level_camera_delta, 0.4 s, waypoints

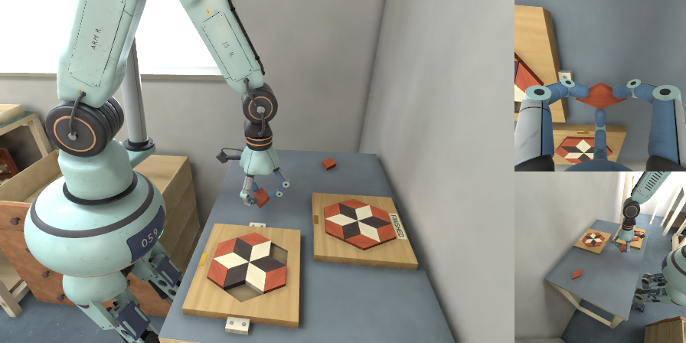R -3 456 614, -1 100 1, 56 0 83, 40, tips 0 -27 133, 24 14 132, -25 15 133. Base. Camera 509, -1 53 85, 100 2 0

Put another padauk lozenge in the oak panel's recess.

R528500386499469500485t500501500i497500499m504498498 B500500500
